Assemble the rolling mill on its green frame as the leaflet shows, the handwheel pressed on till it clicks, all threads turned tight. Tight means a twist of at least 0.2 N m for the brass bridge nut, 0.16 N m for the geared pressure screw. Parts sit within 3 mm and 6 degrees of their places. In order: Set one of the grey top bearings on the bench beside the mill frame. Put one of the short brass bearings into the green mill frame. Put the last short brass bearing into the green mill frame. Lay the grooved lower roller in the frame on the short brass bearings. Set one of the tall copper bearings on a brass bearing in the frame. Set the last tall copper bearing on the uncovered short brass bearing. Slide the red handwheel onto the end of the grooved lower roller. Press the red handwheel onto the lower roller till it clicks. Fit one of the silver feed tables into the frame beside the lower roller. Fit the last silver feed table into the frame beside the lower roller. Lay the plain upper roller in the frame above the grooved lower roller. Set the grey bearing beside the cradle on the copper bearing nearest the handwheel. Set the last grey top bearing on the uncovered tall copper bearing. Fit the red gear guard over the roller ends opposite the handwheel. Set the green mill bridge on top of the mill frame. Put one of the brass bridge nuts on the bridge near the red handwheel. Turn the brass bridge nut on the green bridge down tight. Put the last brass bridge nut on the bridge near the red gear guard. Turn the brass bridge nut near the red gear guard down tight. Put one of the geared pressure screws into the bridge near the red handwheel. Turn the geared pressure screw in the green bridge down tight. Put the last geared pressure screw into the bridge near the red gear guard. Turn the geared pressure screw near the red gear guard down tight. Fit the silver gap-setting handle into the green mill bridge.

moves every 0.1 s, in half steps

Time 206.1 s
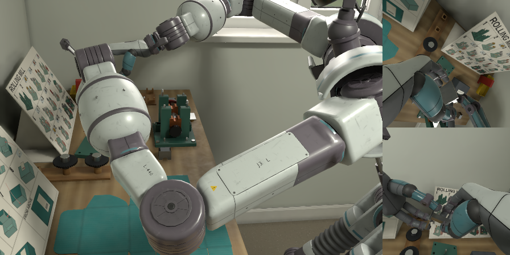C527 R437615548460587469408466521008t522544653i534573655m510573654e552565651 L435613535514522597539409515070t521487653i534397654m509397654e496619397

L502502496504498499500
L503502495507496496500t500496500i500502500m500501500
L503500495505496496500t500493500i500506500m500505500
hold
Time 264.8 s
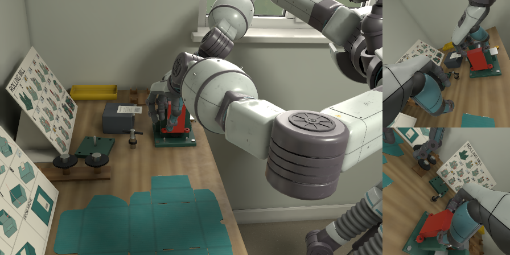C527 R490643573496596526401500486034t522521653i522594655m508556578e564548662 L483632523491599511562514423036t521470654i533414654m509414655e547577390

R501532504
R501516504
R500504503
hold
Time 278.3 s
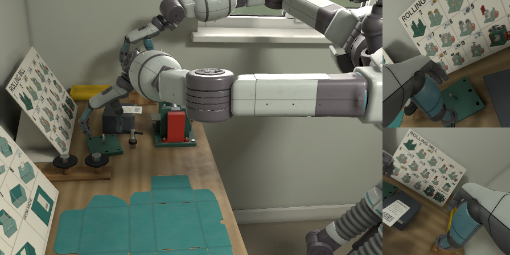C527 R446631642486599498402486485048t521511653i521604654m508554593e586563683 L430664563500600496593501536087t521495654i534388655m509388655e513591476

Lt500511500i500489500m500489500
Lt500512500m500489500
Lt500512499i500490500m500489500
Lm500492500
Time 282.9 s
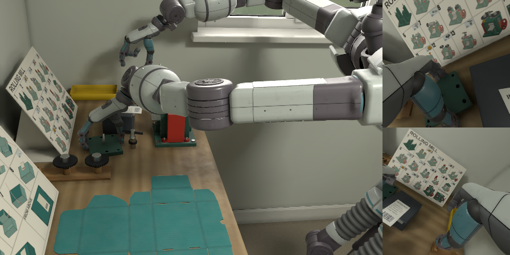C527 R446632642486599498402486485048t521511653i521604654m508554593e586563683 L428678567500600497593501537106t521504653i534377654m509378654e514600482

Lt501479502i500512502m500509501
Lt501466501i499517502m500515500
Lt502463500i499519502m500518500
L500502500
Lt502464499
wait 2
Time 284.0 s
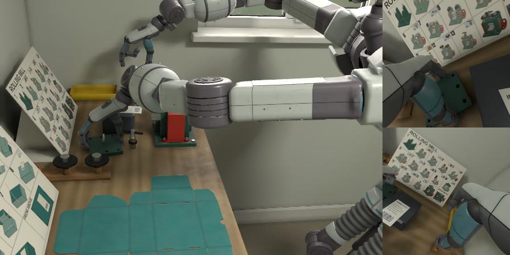C527 R445632642486599498402486485048t521511653i521604654m508554593e586563683 L428677567500600497593501537102t521501653i534379655m509378655e514598482

L496464498
L496458498
L497452497
L496454498
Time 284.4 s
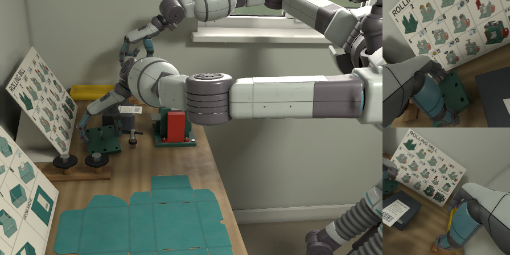C527 R446632642486599498402486485048t521511653i521604654m508554593e586563683 L427669566500600497593502537098t522500654i534378655m509385655e513595481

L497470500i498521502m500510500
hold
hold
hold
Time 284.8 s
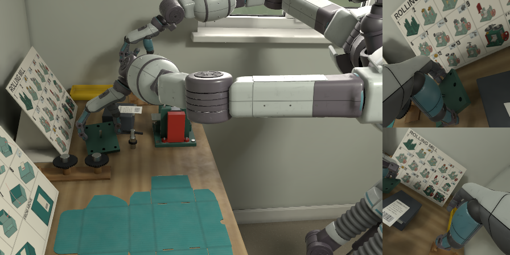C527 R445632642486599498402486485048t521511653i521604654m508554593e586563683 L426668567500600497593501537098t522499654i534378655m509385655e513594481

hold
hold
L504490499
hold
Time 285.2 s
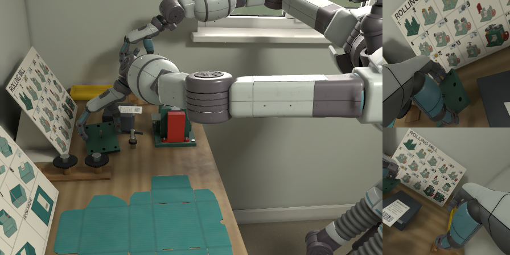C527 R446632642486599498402486485048t521511653i521604654m508554593e586563683 L427668566500600497593501537098t521499654i534377654m509384655e513594481

hold
hold
L503496500
L503502500
L503504500
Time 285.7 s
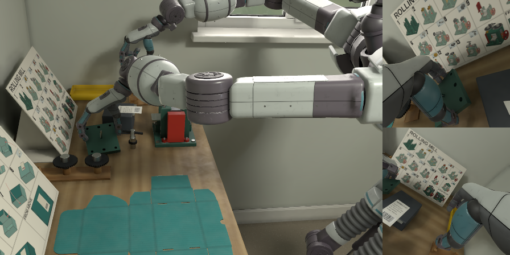C527 R446632642486599498402486485048t521511653i521604654m508554593e586563683 L427669567499600497593502537098t521499654i534378655m509384655e513595481

L502504499e500500503
L502506499e500502503
L502508499e500504500
L499510496t501468495i500517499m499515498e500506500
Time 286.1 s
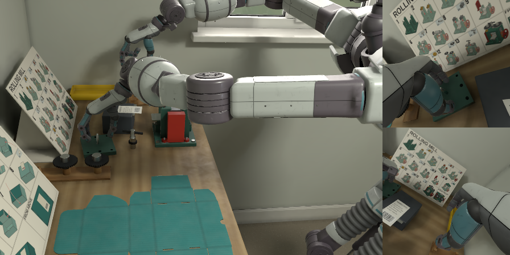C527 R446632642486599498402486485048t521511653i521604654m508554593e586563683 L427670567499600497593502537051t523468653i532399657m509394655e513595481

L500524497t501478493i500518496m499520496e501508502
L500522500t498508501i501489498m501500500
Lt498512504i501486500m501495502
Lt498510504i501490500m501497502
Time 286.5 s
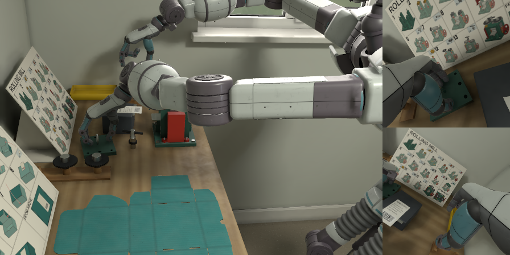C527 R446632642486599498402486485048t521511653i521604654m508554593e586563683 L427674567500600497593501537050t521467653i533394655m509399655e513597482

Li500505500m500505500
L502502499t500497500i500505500
Lt500496500i500505500m500505500
L500500500t500497500i500505500m500505500
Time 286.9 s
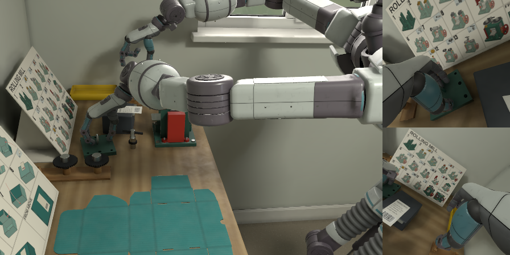C527 R446632642486599498402486485048t521511653i521604654m508554593e586563683 L427673567500600497593501537041t521465653i533401655m509406654e513597482

Li500505500m500505500
Lt500498500i500505500m500505500
R500500500 Lt500498500i500505500m500505500
Lt500497500i500505500m500505500
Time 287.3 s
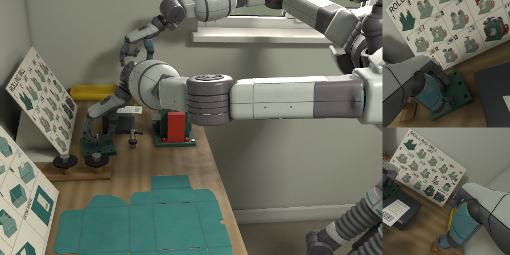C527 R446632642486599498402486485048t521511653i521604654m508554593e586563683 L427673566500600497593501537033t521463653i533408655m509412655e513596482

L496500498t500512500i500504500m500499500
L495500494501502502500t500518500i500499500m500494500
L493498492t500523499i500494500m500489500
L492496488503502500500t500522498i500490500m500489500
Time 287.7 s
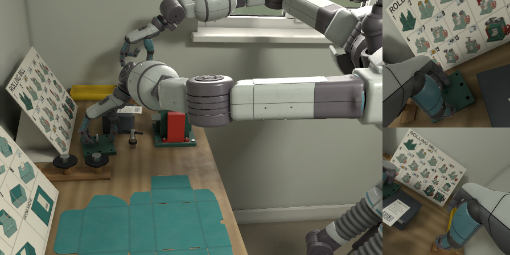C527 R446632642486599498402486485048t521511653i521604654m508554593e586563683 L426673565499600498593502536058t521483653i533405655m509404655e513597480

L491496489503504500500t500513499i500489500m500490500
L491496489503504503500t500506500i500489500m500490500
L492498491t500504501i500490500m500490500
Lt500506501i500490500m500490500
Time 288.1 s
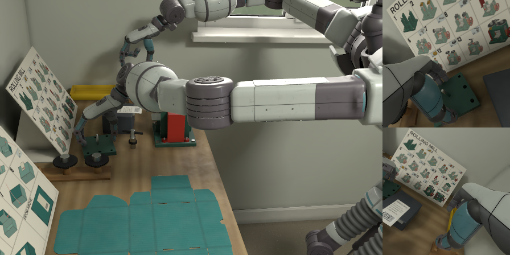C527 R446632642486599498402486485048t521511653i521604654m508554593e586563683 L424673563498600499594502534083t521494653i534391655m509391655e513596477

Lt500508501i500489500m500490500
Lt500510500i500489500m500489500
Lt500510500i500490500m500489500
Lt500510499m500489500
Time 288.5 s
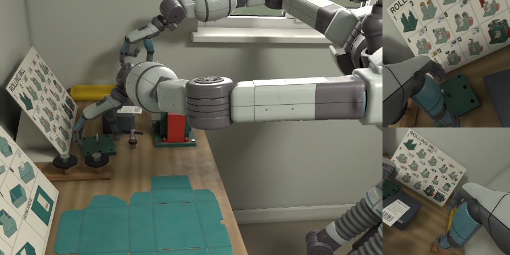C527 R446632642486599498402486485048t521511653i521604654m508554593e586563683 L424673563498600499594502534111t521508653i534377655m510377655e513596477

Lt500508498i500496500m500491499
Li500495499
Li500495499
hold
L498500501
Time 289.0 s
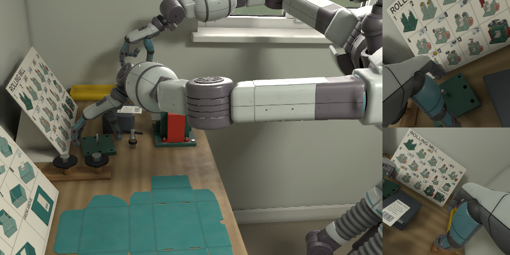C527 R446632642486599498402486485048t521511653i521604654m508554593e586563683 L424673563498600499594502534119t521514652i534370654m510370654e513596477

hold
hold
hold
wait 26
L502514499502500499500
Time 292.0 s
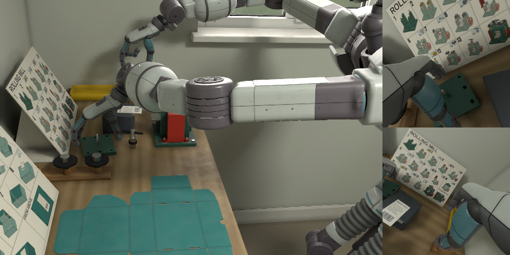C527 R446632642486599498402486485048t521511653i521604654m508554593e586563683 L424673563498600500594502534119t521514652i534370654m510370654e513597478

L502526499
L502528499
L500518500
L500508500
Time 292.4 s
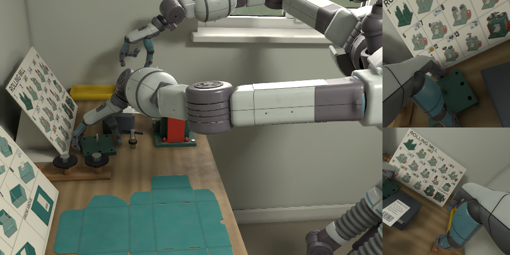C527 R446632642486599498402486485048t521511653i521604654m508554593e586563683 L424678563498600500594501534119t521514652i534370654m510370654e514600478

L500502500
L500502500
Lt500490502i500503501m500505501
Lt500489502i500505501m500507501
hold
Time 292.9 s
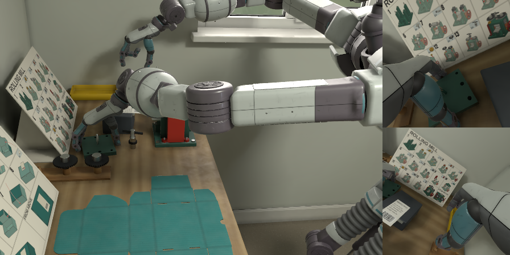C527 R446632642486599498402486485048t521511653i521604654m508554593e586563683 L424678563498600500594502534114t521507653i534373655m510372654e514600478

Lt500494500i500505500m500505500
Lt500495500i500504500m500505500
Lt500495500i500500499m500505500
Lt500497500i500499500m500506500
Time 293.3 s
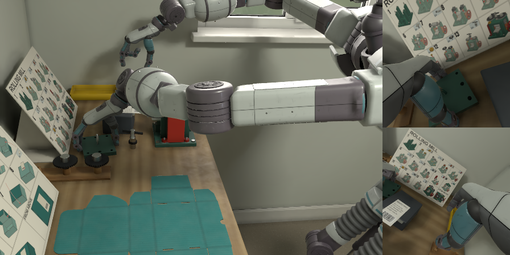C527 R446632642486599498402486485048t521511653i521604654m508554593e586563683 L424678563499600500594501534106t521503653i534377654m510377654e514600478

Lt500496501i500502501m500501501
Lt501484502i500508502m499507501
Lt501471501i499515502m499513500
Lt502462499i499518502m499518500
Li499518502
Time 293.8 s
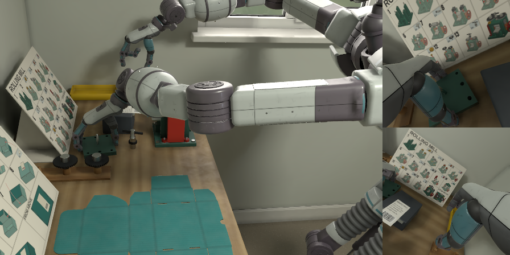C527 R446632642486599498402486485048t521511653i521604654m508554593e586563683 L424677563499600500594501534102t521500653i534378655m509378654e514600478

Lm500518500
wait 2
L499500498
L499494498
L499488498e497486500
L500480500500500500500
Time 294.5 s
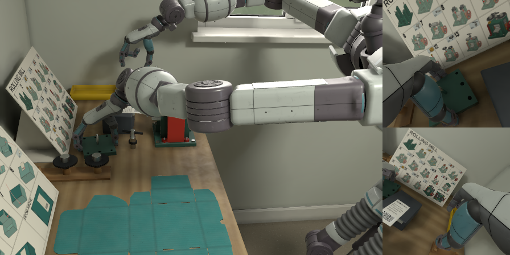C527 R446632642486599498402486485048t521511653i521604654m508554593e586563683 L424677563499600500594501534102t521500653i534378655m509378655e513599478

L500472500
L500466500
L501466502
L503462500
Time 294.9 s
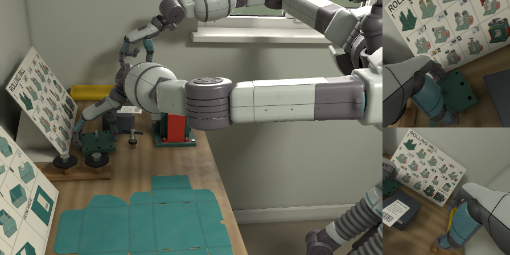C527 R446632642486599498402486485048t521511653i521604654m508554593e586562683 L424673563499600500594501534102t521500653i534378655m509378655e513597477

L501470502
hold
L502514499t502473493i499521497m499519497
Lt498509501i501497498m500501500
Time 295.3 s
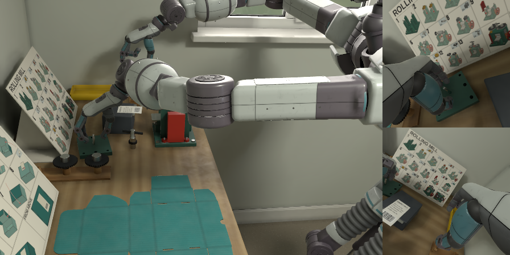C527 R446632642486599498402486485048t521511653i521604654m508554593e586563683 L424670563499600500594501534032t523457650i532406655m509404653e513595477

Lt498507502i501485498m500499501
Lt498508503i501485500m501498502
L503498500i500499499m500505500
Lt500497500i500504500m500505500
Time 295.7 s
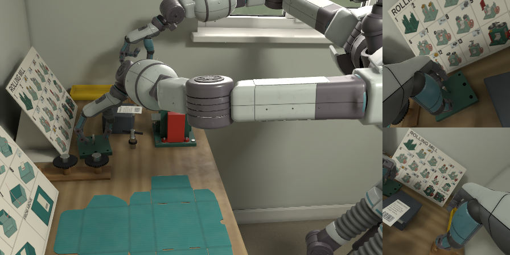C527 R446632642486599498402486485048t521511653i521604654m508554593e586563683 L424670563499600500594501534050t521467653i533392654m509403655e513596477

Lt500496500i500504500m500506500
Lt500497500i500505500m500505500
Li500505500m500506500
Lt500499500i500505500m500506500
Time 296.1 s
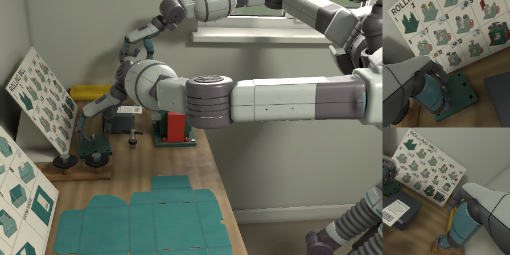C527 R446632642486599498402486485048t521511653i521604654m508554593e586563683 L424671563499600500594501534040t521464653i533398655m509410655e513596477

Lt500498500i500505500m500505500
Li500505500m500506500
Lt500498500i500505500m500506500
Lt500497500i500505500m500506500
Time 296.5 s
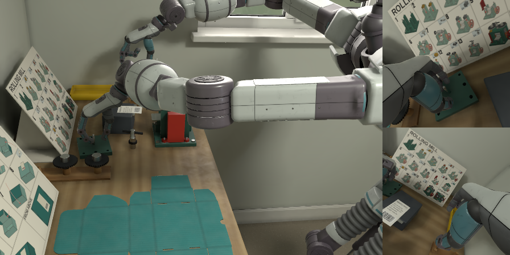C527 R446632642486599498402486485048t521511653i521604654m508554593e586563683 L424670563499600500594501534031t521462653i533404655m509418655e513596477

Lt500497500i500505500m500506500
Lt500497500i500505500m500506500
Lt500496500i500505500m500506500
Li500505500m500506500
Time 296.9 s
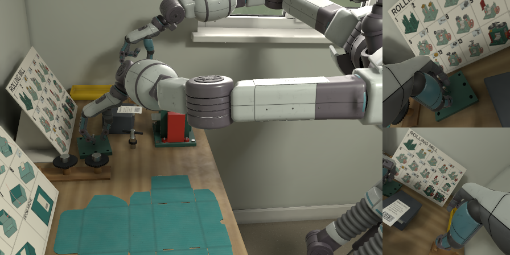C527 R446632642486599498402486485048t521511653i521604654m508554593e586563683 L424670563499600500594501534020t522458653i533410655m509425655e513596477

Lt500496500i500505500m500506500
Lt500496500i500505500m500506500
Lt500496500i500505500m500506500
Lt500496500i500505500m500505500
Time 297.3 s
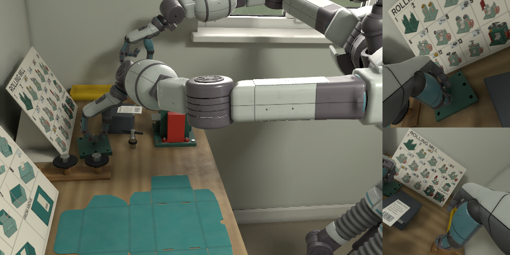C527 R446632642486599498402486485048t521511653i521604654m508554593e586563683 L424670563499600500594501534008t522453653i533417655m509433655e513596477

Lt499496500i500505500
Lt499496500i500505500
Lt500505500i500510500m500492500
L500500500t500510500i500506500m500489500
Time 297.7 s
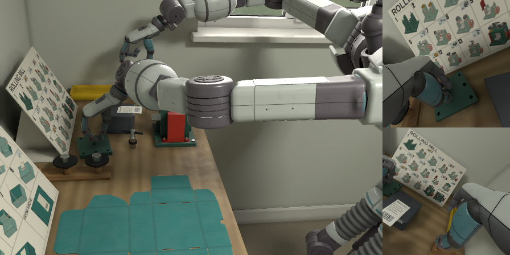C527 R446632642486599498402486485048t521511653i521604654m508554593e586563683 L424670563499600500594501534006t521453654i534423656m509431655e513596477

Lt500513500i500501499m500487500
Lt500512500i500494499m500488500
Lt500512500i500490499m500489500
Lt500511500i500486499m500489500
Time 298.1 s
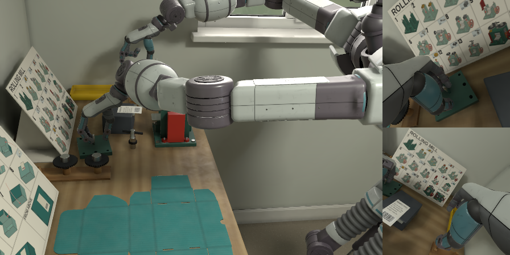C527 R446632642486599498402486485048t521511653i521604654m508554593e586563683 L424670563499600500594501534033t521469654i534416654m509415655e513596477

Lt500511500i500487500m500489500
Lt500511499i500489500m500489499
Lt500511500i500491501m500490500
Lt500512500i500491500m500490500
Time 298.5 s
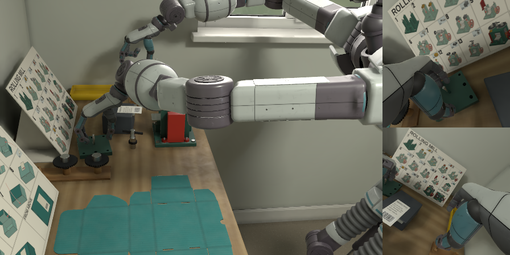C527 R446632642486599498402486485048t521511653i521604654m508554593e586563683 L424670563499600500594501534061t521482653i534401655m509401655e513596477

Lt500511500i500490500m500489500
Lt500511500i500489500m500489500
Lt500511500i500489500m500489500
Lt500511500i500489500m500489500
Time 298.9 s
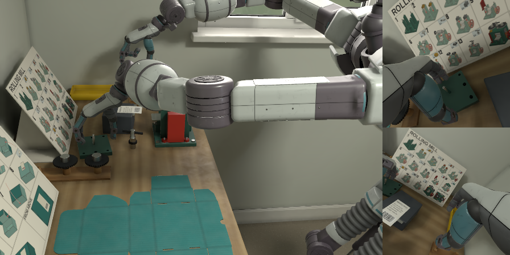C527 R446632642486599498402486485048t521511653i521604654m508554593e586563683 L424670563499600500594501534089t521496653i534387655m509387655e513596477

Lt500511500i500490500m500489500
Lt500511500i499490500m500490500
Lt501510499i499490499m500490500
hold
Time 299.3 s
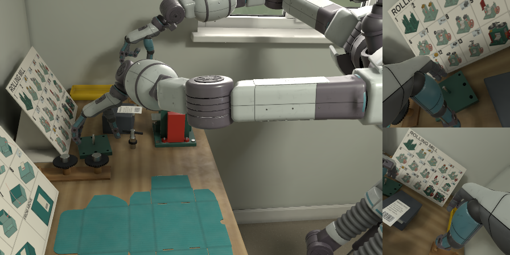C527 R446632642486599498402486485048t521511653i521604654m508554593e586563683 L424670563499600500594501534118t521511653i533372654m509373655e513596477

hold
hold
hold
L496502498
L490504498
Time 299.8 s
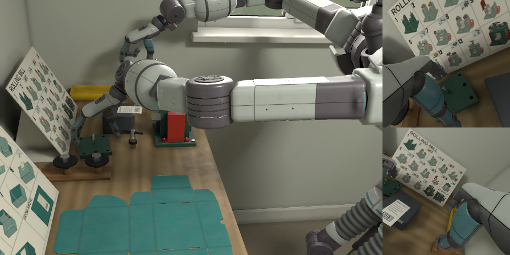C527 R446632642486599498402486485048t521511653i521604654m508554593e586563683 L423671563499600500594501534119t522512652i533371654m509372655e513596477

L490506498
L492506499500502500500
L492506497
L492506497
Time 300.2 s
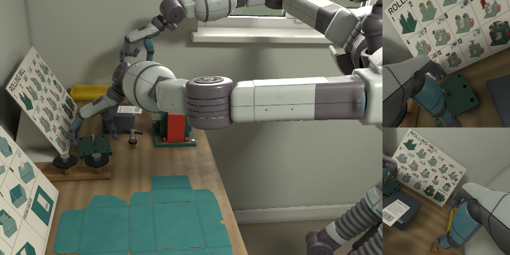C527 R446632642486599498402486485048t521511653i521604654m508554593e586563683 L421672563499600500594501533119t522512652i533371654m509372655e513597478

hold
hold
hold
L499508498499500498500
L499516498
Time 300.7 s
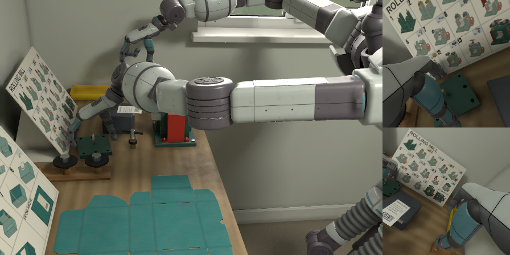C527 R446632642486599498402486485048t521511653i521604654m508554593e586563683 L421673562500600500594500533119t522512652i533371654m509371655e513597479

L498520501
L498516501
L500512500
L500508500
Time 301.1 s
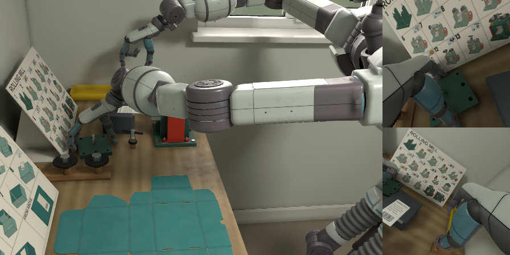C527 R446632642486599498402486485048t521511653i521604654m508554593e586563683 L421677562500600499594500533119t522512652i533371654m509371655e514599479

hold
L500502500
Lt500496501i500504501m500501500
Lt500493501i500507501m500504500
hold
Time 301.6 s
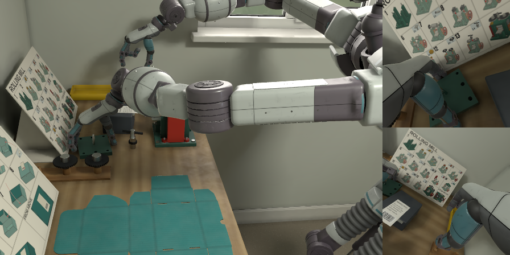C527 R446632642486599498402486485048t521511653i521604654m508554593e586563683 L421677562500600500594500533113t522508653i533376655m509373655e514600480

Lt499496500i500504500m500504500
Lt499496500i500499500m500504500
Lm500504500
Lt500501500m500505500
Lt500495501i500503501m500503500
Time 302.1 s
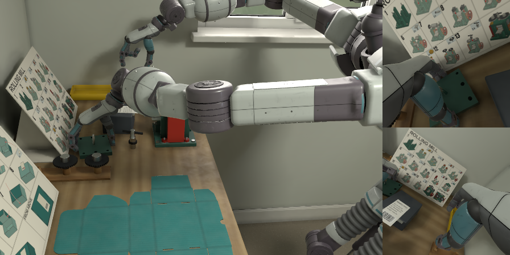C527 R446632642486599498402486485048t521511653i521604654m508554593e586563683 L421677562500600499594500533107t521504653i533376655m509378655e514600480

Lt501480502i500510502m500508500
Lt501467501i500516502m500514500
Lt501465500i499517502m500517500
hold
Lt501466500
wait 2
L501498502
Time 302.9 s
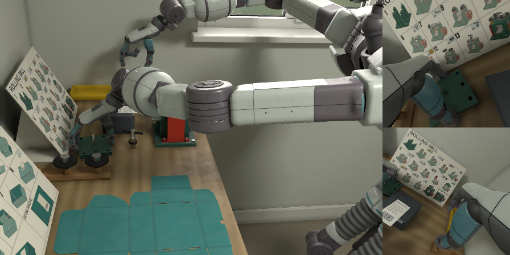C527 R446632642486599498402486485048t521511653i521604654m508554593e586563683 L421677562500600500594500533102t521501654i533379655m509379655e514600480

L505498503
L508498503
L510498505
L510498505
